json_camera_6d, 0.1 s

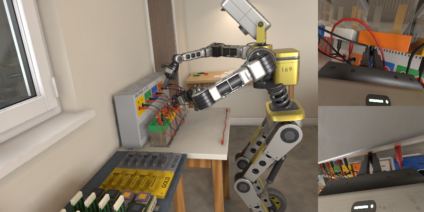R 36 -125 1681, -42 91 2, 31 13 94, 11. L 93 -14 1558, -62 30 72, -66 29 -69, 11. Base. Camera 579, -11 -95 -29
{"right": {"position": [0.036, -0.125, 1.681], "rotation": [-0.853, -0.404, 0.330, 0.305, 0.125, 0.944], "gripper": 0.011}, "left": {"position": [0.093, -0.014, 1.558], "rotation": [0.417, 0.909, -0.019, -0.664, 0.290, -0.689], "gripper": 0.011}, "base": [0.000, 0.000, 0.000]}

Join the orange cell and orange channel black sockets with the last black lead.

{"right": {"position": [0.039, -0.125, 1.679], "rotation": [-0.856, -0.399, 0.330, 0.306, 0.124, 0.944], "gripper": 0.000}, "left": {"position": [0.092, -0.017, 1.556], "rotation": [0.413, 0.910, -0.019, -0.664, 0.287, -0.691], "gripper": 0.000}, "base": [0.000, 0.000, 0.000]}
